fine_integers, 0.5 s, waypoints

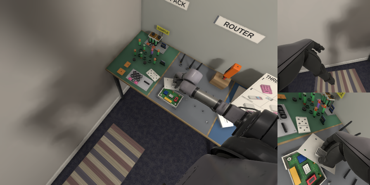R 323 -478 75, -10 25 -96, 69 -68 -25, 28, tips 15 26 124, 22 69 125, 5 69 125, -12 43 56, -28 40 51. L 195 293 218, 22 -20 -96, -89 -45 -11, 96, tips 15 12 123, 26 -105 124, 5 -106 125, -16 -106 122, -40 -102 103. Base. Camera 202 -37 909, 27 -24 -93, -66 -75 0
32315,-47847,7508,-26553,-10829,-4,2791,1499,2614,12363,2247,6912,12488,500,6898,12502,-1176,4277,5605,-2781,4050,5106,19545,29291,21756,25895,-16207,4527,9600,1502,1198,12309,2592,-10542,12444,500,-10618,12530,-1612,-10634,12168,-3972,-10202,10319,0,0,0

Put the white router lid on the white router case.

32271,-42961,7508,-29373,-6802,259,1343,1816,5518,11266,2147,5269,11996,500,5389,11903,-1162,4238,5603,-2762,4060,5107,19549,29292,21762,25876,-16205,4535,9600,1500,1195,12310,2592,-10540,12445,500,-10616,12531,-1612,-10634,12168,-3972,-10201,10319,17,1,0
